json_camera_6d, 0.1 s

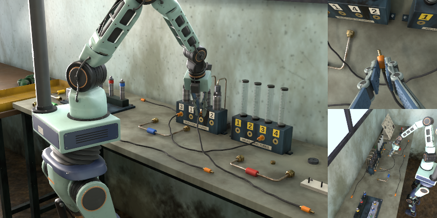R 150 7 1795, 13 77 63, 94 10 -32, 13. Base. Camera 700, 1 -95 -30
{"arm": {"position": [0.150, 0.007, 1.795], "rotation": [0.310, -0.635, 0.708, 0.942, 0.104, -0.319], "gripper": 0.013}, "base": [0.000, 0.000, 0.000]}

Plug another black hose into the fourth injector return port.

{"arm": {"position": [0.134, 0.018, 1.837], "rotation": [0.423, -0.620, 0.661, 0.888, 0.141, -0.437], "gripper": 0.000}, "base": [0.000, 0.000, 0.000]}
